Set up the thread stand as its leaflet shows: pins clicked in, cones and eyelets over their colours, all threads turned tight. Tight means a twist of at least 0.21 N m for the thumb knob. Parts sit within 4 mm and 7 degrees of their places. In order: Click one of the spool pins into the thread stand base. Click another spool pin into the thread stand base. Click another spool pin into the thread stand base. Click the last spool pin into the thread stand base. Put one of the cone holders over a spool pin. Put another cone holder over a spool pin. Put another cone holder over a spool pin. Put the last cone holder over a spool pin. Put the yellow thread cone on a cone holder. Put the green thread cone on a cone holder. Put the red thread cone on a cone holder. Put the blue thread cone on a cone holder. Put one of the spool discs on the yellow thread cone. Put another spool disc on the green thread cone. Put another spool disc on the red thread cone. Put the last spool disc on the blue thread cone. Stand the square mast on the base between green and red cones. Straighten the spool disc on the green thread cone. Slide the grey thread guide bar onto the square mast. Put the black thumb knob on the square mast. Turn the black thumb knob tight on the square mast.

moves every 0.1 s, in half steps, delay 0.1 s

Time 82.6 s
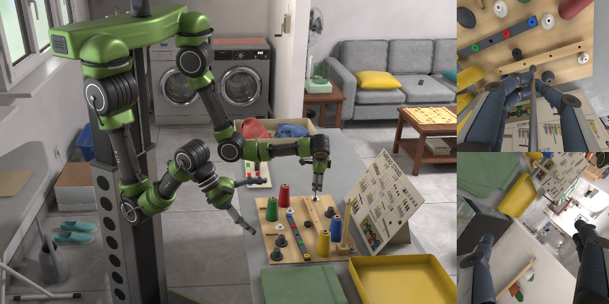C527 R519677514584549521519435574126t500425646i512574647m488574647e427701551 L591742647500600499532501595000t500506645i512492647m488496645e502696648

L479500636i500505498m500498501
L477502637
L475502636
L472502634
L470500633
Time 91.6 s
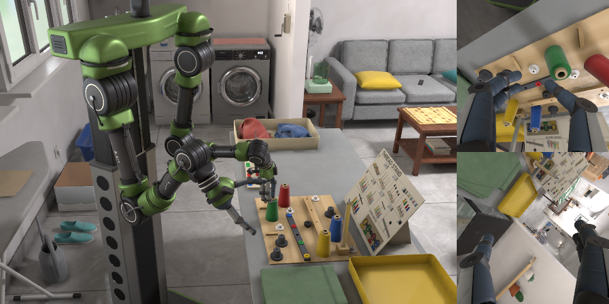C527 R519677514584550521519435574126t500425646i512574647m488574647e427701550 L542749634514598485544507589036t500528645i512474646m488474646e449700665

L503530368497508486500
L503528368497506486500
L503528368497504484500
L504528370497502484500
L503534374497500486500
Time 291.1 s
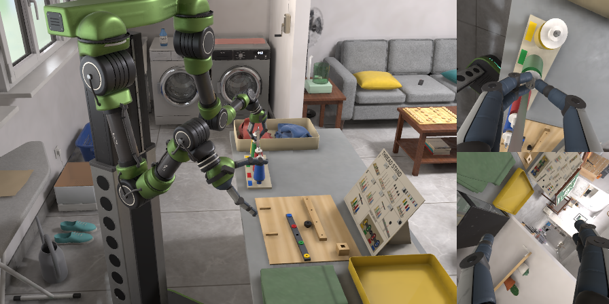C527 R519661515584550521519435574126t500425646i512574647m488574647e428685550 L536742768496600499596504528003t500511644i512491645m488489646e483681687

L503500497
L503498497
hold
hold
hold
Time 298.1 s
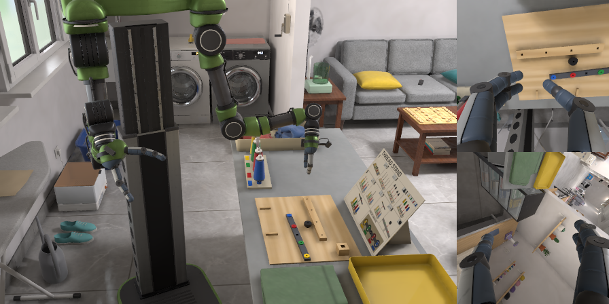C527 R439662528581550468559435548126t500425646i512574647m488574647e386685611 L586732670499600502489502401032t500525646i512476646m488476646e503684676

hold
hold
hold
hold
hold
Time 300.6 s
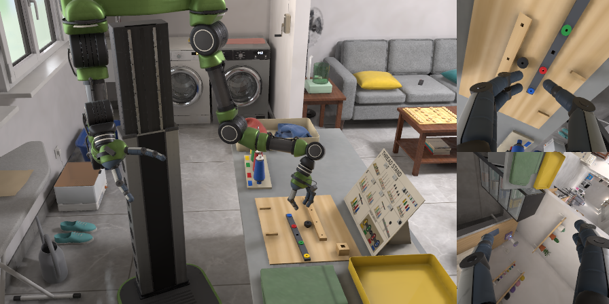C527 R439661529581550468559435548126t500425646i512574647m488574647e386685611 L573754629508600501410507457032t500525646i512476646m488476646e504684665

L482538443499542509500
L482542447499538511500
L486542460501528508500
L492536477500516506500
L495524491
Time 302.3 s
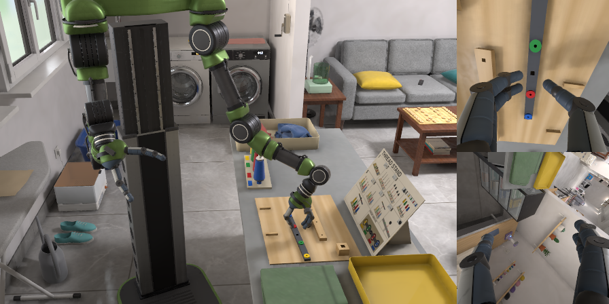C527 R439661529581550468559435548126t500425646i512574647m488574647e386685611 L569769616500600500401500488032t500525646i512476646m488476646e516678655

L501554502
L498542501
L498526501
L496518501
hold
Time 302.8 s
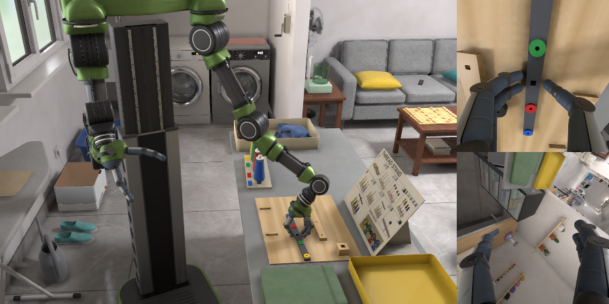C527 R439661529581550468559435548126t500425646i512574647m488574647e386685611 L569779616500600500401500488032t500525646i512476646m488476646e523674651

hold
hold
hold
Lt500496500i500504500m500504500
Lt500495500
Li500505500m500505500
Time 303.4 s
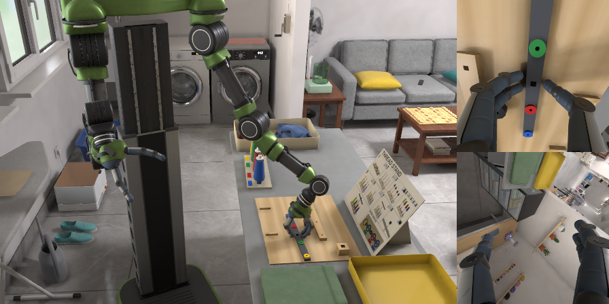C527 R439661529581549468559435548126t500425646i512574647m488574647e386685611 L569779616500600500401500488030t500525646i512477646m488477647e525673651

Lt500494500i500505500m500505500
Li500504500m500505500
Lt500498500i500501500m500501500
Lt500494498i500502499m500502499
Lt500490496i500505498m500505498
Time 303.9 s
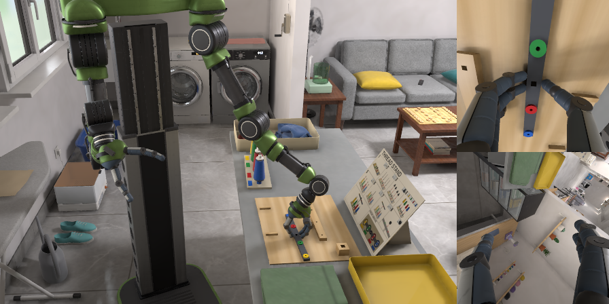C527 R439661529581549468559435548126t500425646i512574647m488574647e386685611 L569779616499600500401499488023t500523646i512482647m488482647e525673651

Lt500485495i500509497m500509497
Lt500487496
hold
hold
L501486502
L498468501499498498500
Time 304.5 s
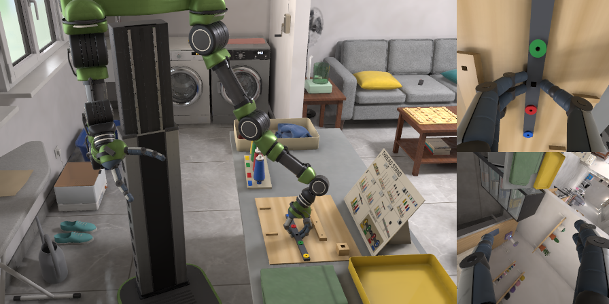C527 R439661529581549468559435548126t500425646i512574647m488574647e386685611 L569779616499600500401499488019t500520645i512484646m488484646e525673651

L489436498500488500500
L473412495500478500500
L459406491500468500500
L449412488500462500500
L449422486500458500500
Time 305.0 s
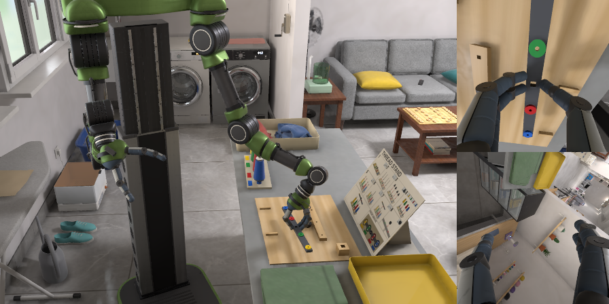C527 R439661529581550468559435548126t500425646i512574647m488574647e386685611 L566766615500600500403500478019t500519645i512483646m488483646e512680657

L451428485500456500500
L453432487500456500500
L451434487498456501500
L451436487498456501500
L451436487498456501500t500490497i500509497m500509497
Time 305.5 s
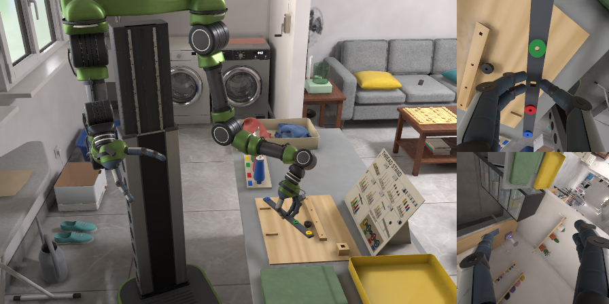C527 R439661529581550468559435548126t500425646i512574647m488574647e386685611 L556751611500600500415500448019t500519645i512483646m488483646e497685664

L453436487501456502500
L453438487501456502500
L455438486500456500500
L456438488500456500500
L456438488500456500500
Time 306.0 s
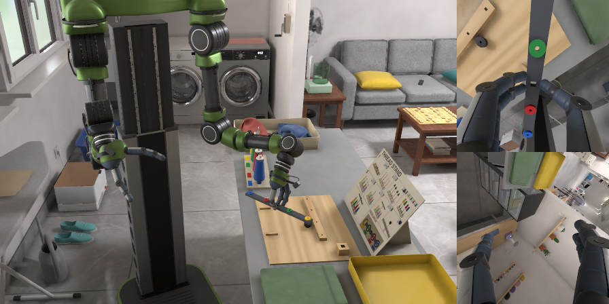C527 R439661529581550468559435548126t500425646i512574647m488574647e386685611 L546737608500600500437500423019t500519645i512483646m488483646e486687670

L454438488498456501500
L453436487498456501500
L453436487498456501500
L453436487500456500500
L453434487500456500500
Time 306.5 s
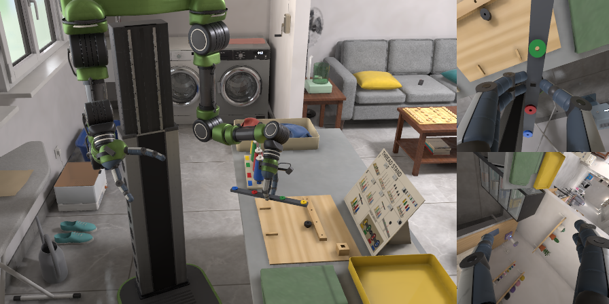C527 R439661529581549468559435548126t500425646i512574647m488574647e386685611 L536724605500600500465500406019t500519645i512483646m488483646e478687676

L451434487500456500500
L451432487500456500500
L451434487498458501500
L453436487498460501500
L463448490498468501500
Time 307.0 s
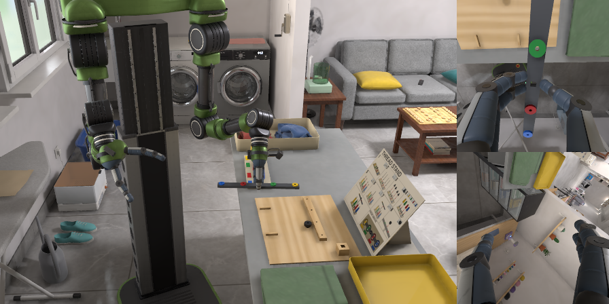C527 R439661529581549468559435548126t500425646i512574647m488574647e386685611 L526710602500600500498500400019t500519645i512483646m488483646e475686681

L472462493501476502500
L484478497
L494490500500494500500
hold
hold
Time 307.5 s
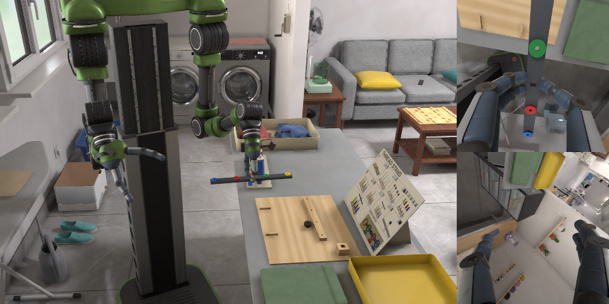C527 R439661529581549468559435548126t500425646i512574647m488574647e386685611 L520702600500600500514500401019t500519645i512483646m488483646e476686682

L499498503
hold
B498502505
B495505515
B491509526
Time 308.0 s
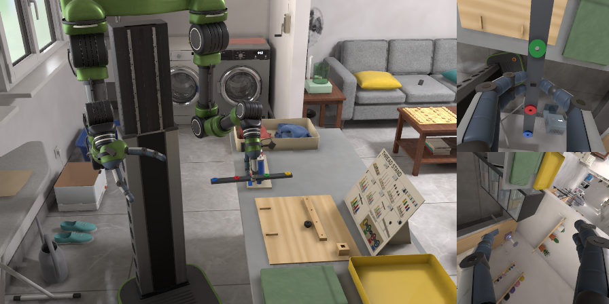C527 R440662529581549469558435549126t500425646i512574647m488574647e386685611 L521702601500600500516500401019t500519645i512483646m488483646e476686682

B487513536
B484517545
B480520554
B477522562
B475524569
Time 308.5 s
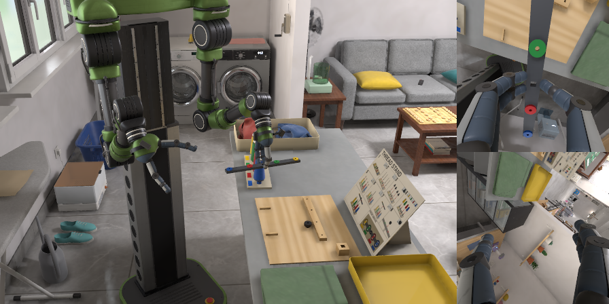C527 R466662545585550482550435557126t500425646i512574647m488574647e398685617 L535702629500600500531500405019t500519645i512483646m488483646e477686699

B473525575
B472527579
B470527581
B470528582
B470528582
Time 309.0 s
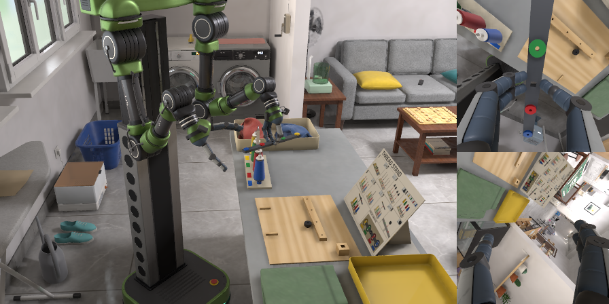C527 R505662581587550506532435569126t500425646i512574647m488574647e419685631 L547702681500600500556500417019t500519645i512483646m488483646e472686732

B471528580
B472526577
B474525572
Lt500491497i500510496m500510496 B476523566
B479520559
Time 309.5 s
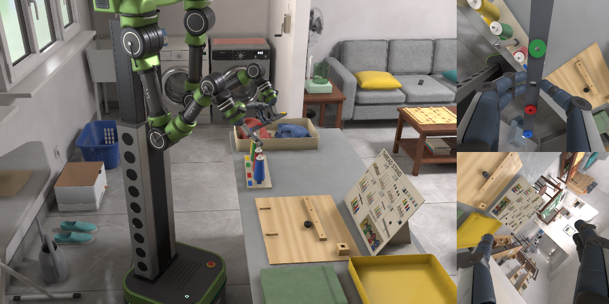C527 R532661628581550530511435575126t500425646i512574647m488574647e436685651 L544702736500600500577500436019t500519645i512483646m488483646e457686763

B482517551
B485515542
B489512532
B493508521
B496503510
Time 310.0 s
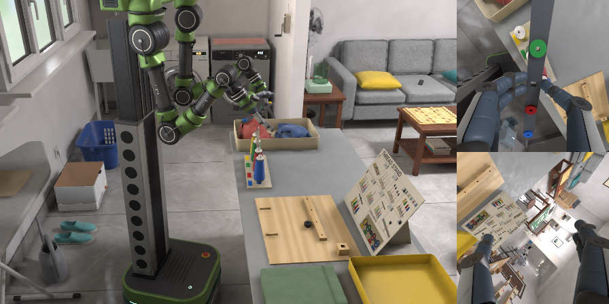C527 R540661657576550543499435576126t500425646i512574647m488574647e443685666 L535702765500600500586499450019t500520645i512484646m488484646e445686780

hold
hold
hold
hold
hold
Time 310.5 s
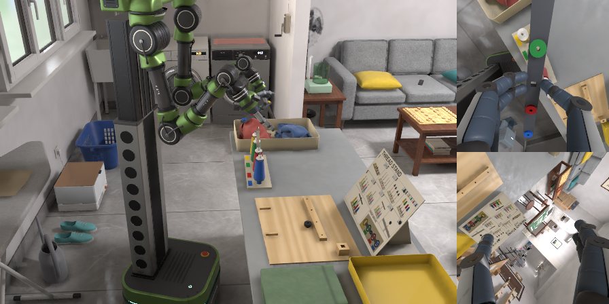C527 R541662657575549544498435576126t500425646i512574647m488574647e443685667 L535702766500600500587500450019t500520645i512484646m488484646e443686781

L497498503504508499500
L496500499511516494500
L496500495520532489500
L495502491527544486500
L492502490533554485500
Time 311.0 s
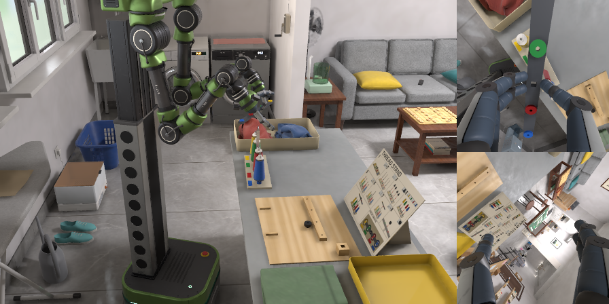C527 R541661658575550544498435576126t500425646i512574647m488574647e443685667 L534702766505600507580501440019t500520645i512484646m488484646e442686782

L493502492535558484500
L491502492537560483500
L492502494537562483500
L491504492535562484500
L493504492535560486500
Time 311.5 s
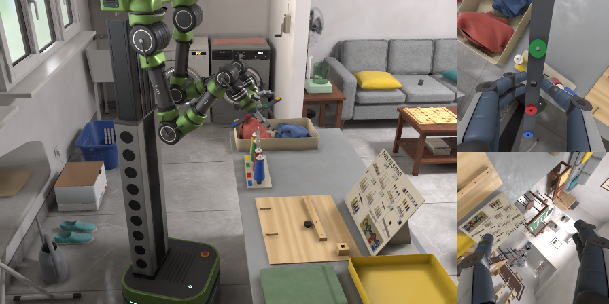C527 R541661658575549544498435576126t500425646i512574647m488574647e443685667 L534703765525593527548513413019t500520645i512484646m488484646e437685785

L493504492535560486500
L492504494535560486500
L492504494535562486500
L492504494535562486500
L492504494535562486500
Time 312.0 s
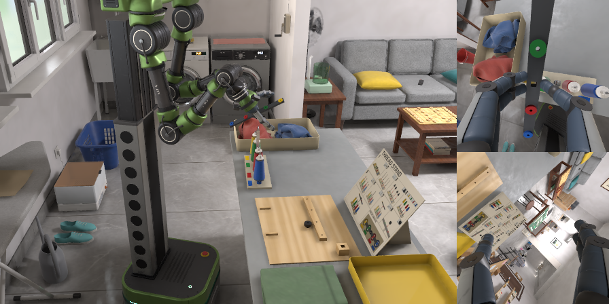C527 R541661658575549544498435576126t500425646i512574647m488574647e443685667 L533704763549581534508534406019t500520645i512484646m488484646e430684789

L492506494535560486500
L492504496536560488500
L492504496536560488500
L492504496536562488500
L492506496536562488500
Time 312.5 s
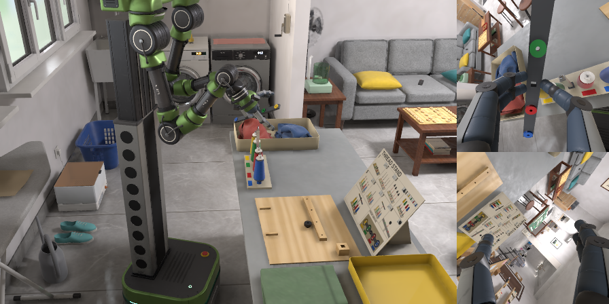C527 R541661658575549544498435576126t500425646i512574647m488574647e443685667 L532705762570566526473559424019t500520645i512484645m488484646e423681794

L492506496538562487500
L492504496536562488500
L492504496536562488500
L492504496537560490500
L494504496537560490500
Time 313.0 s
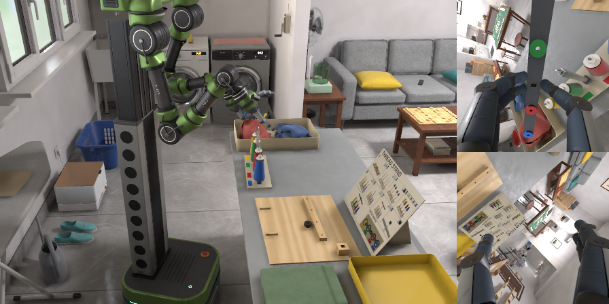C527 R541661658575549544498435576126t500425646i512574647m488574647e443685667 L532706761584554506452579461019t500520645i512484645m488484645e415678796

L494504496537562490500
L494504496537562490500
L494504496537562490500
L494504496538562489500
L494504496537562491500
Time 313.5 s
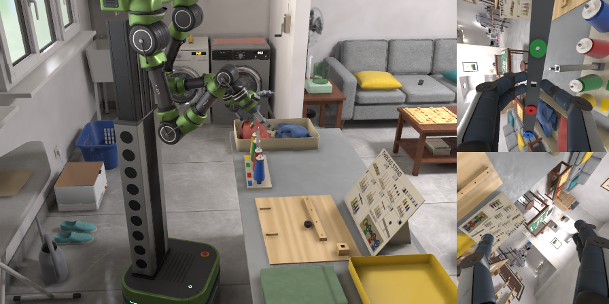C527 R541661658575549544498435576126t500425646i512574647m488574647e443685667 L531707759585549481451587508019t500520645i512484645m488484645e411676794

L494504496537562491500
L496504495537560491500
L496504495537560491500
L496502495537562491500
L497500497538562493500
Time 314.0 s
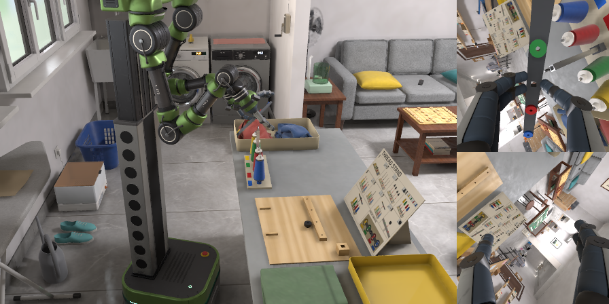C527 R541661658575549544498435576126t500425646i512574647m488574647e443685667 L530708757574553458471581550019t500520645i512484645m488484645e410676790

L499500496538562493500
L498502494538560493500
L498502494538562493500
L498502494538562493500
L498500494538562493500
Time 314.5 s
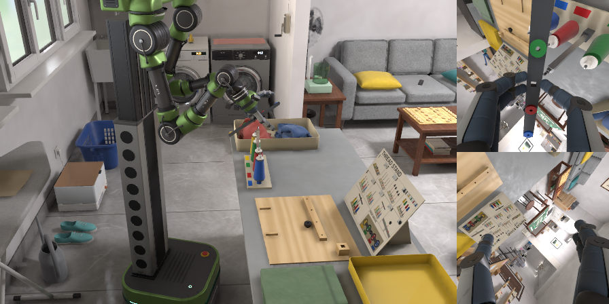C527 R541661658575550544498435576126t500425646i512574647m488574647e443685667 L530709756553564444505563577019t500520645i512484645m488484645e415679787

L498500494538560493500
L496500495538560493500
L498500494539562495500
L497500492539562495500
L497500492539562495500
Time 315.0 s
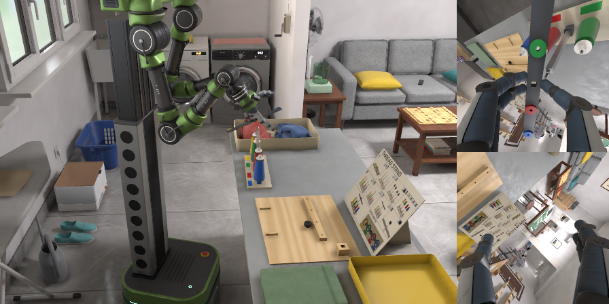C527 R541661658575549544498435576126t500425646i512574647m488574647e443685667 L529709754530578445545539580019t500520645i512484645m488484645e422681786

L497502492539560495500
L497502492539560495500
L497500492539562495500
L497500492539562495500
L497500492539562495500
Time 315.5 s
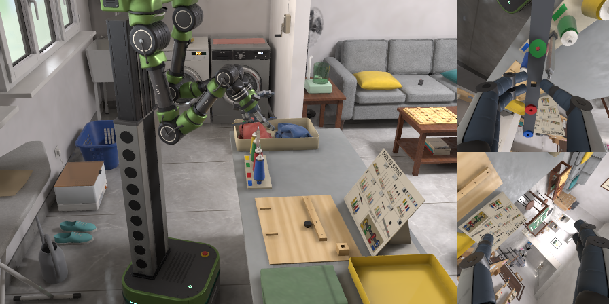C527 R541661658575550544498435576126t500425646i512574647m488574647e443685667 L529710753510592461579516559019t500520645i512484645m488484645e430684787

L497500492539560497500
L497500492539560497500
L497500491537558498500
L495502491535556498500
L496500493529546498500
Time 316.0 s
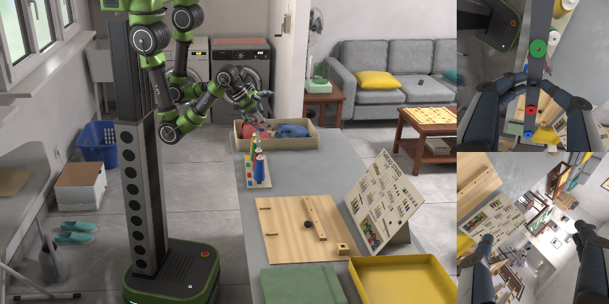C527 R541661658575550544498435576126t500425646i512574647m488574647e443685667 L528711751501599487598502520019t500520645i512484645m488484645e436685788

L496500495520534497500
L497500499512518498500
hold
hold
hold
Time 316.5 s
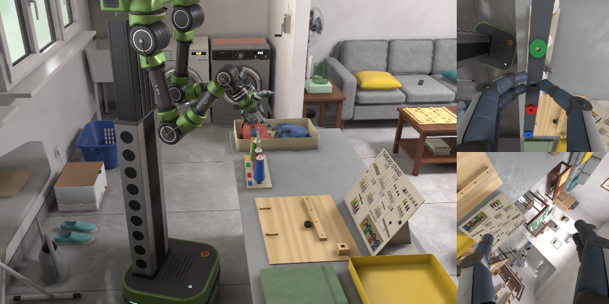C527 R541661658575549544498435576126t500425646i512574647m488574647e443685667 L528711751500600500600500501019t500520645i512484645m488484645e438685788

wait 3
L506498504
L515500507
L527502512499500498500
L532504514
L532504514
L525506511501500497500
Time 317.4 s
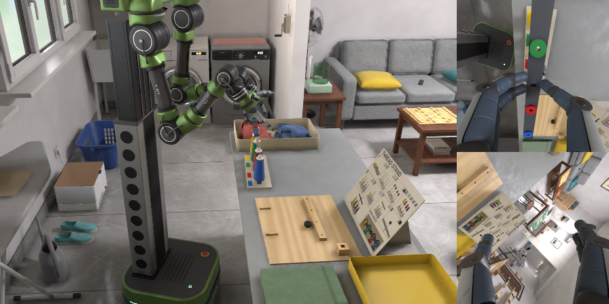C527 R541661658575549544498435576126t500425646i512574647m488574647e443685667 L532712753501600500600499501019t500520645i512484645m488484645e440686786

L515508507
L506510504
L501512502
L498512501
L498512501
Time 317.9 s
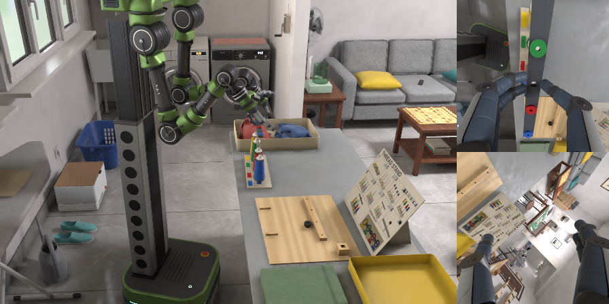C527 R541661658575549544498435576126t500425646i512574647m488574647e443685667 L536714754502600500600498501019t500520645i512484645m488484645e442686785

L498514501
L498518501
L498522501
L498524501
L498522501
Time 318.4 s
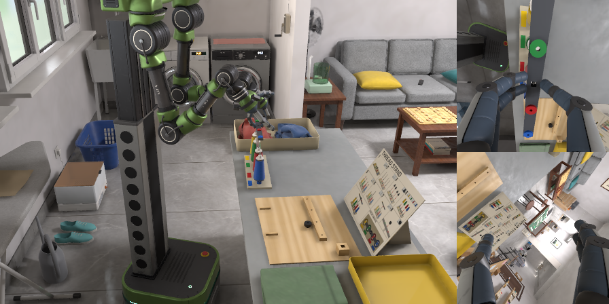C527 R541661658575550544498435576126t500425646i512574647m488574647e443685667 L536718754502600500600498501019t500520645i512484645m488484645e441686786

hold
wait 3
L497500499t500495499i500504499m500504499
Lt500501500i500501500m500501500
Lt500501500i500498500m500498500
Lt500502500i500497500m500497500
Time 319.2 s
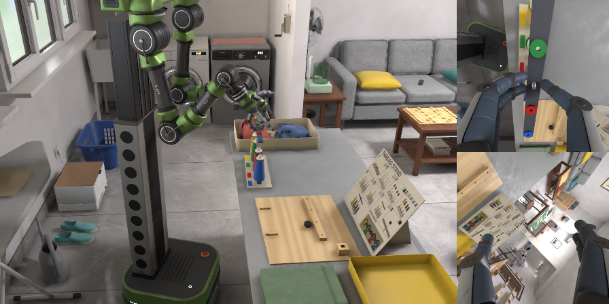C527 R541661658575549544498435576126t500425646i512574647m488574647e443685667 L536721754502600500600498501020t500521645i512484646m488484646e440686786

Lt500503500i500496500m500496500
Lt500503500i500496500m500496500
Li500496500m500496500
Li500496501m500496501
Lt500501500
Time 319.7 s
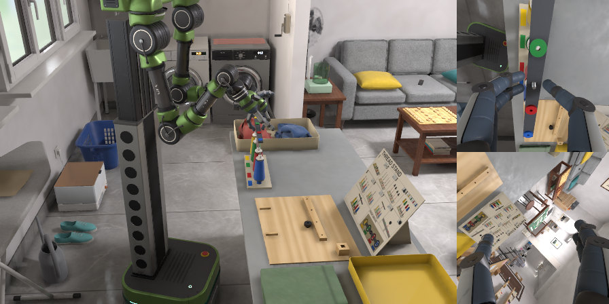C527 R541661658575550544498435576126t500425646i512574647m488574647e443685667 L536721754502600500600498501029t500525645i512479646m488479646e440686786

hold
Li500499500m500499500
Li500499500m500499500
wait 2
L498488501t500502500i500498500m500498500
L498474501
L498454501i500498500m500498500
L496440501
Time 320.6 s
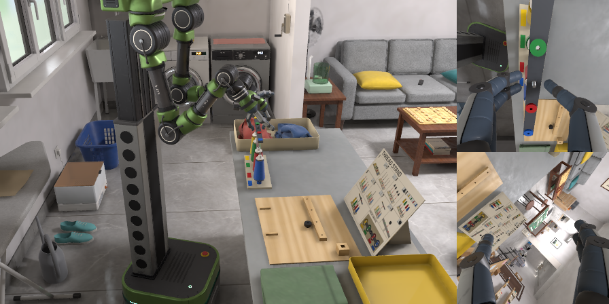C527 R541661658575549544498435576126t500425646i512574647m488574647e443685667 L536719754502600500600498501036t500527645i512474647m488474647e440686786

L498442501
L498454501
L498474501
hold
hold
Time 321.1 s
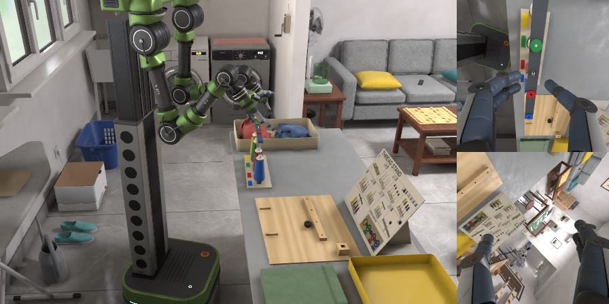C527 R541661658575549544498435576126t500425646i512574647m488574647e443685667 L536709754502600500600498501037t500528645i512473647m488473647e443686785

hold
hold
B501496499
B504490498
L497498499 B507483496
B510477494
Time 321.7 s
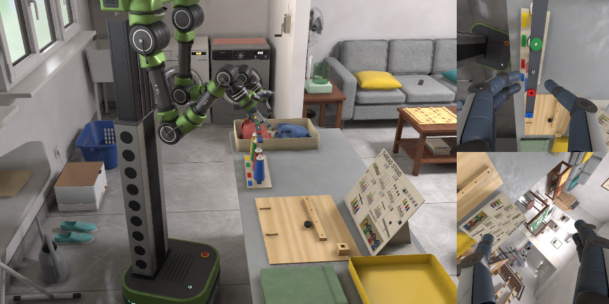C527 R540661657575550543499435576126t500425646i512574647m488574647e443685665 L536709753502600500600498501037t500528645i512473647m488473647e444686783

B513470492
B515464490
B517458489
B519452488
B522448487
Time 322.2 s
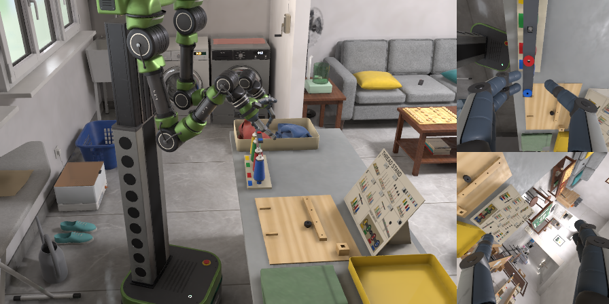C527 R541662634576550541501435576126t500425646i512574647m488574647e443685647 L539709731502600500600498498037t500528645i512473647m488473647e448686764

B523444485
B525440484
B526436483
B527434483
B527432483
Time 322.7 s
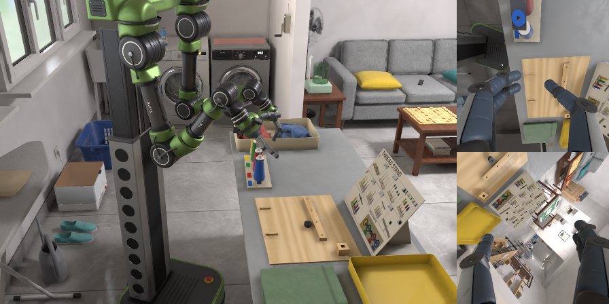C527 R540661596579550537505435576126t500425646i512574647m488574647e443685613 L543709692502600500600498492037t500528645i512473647m488473647e454686730

B528432482
B528431482
B527432482
B527433483
B527435483
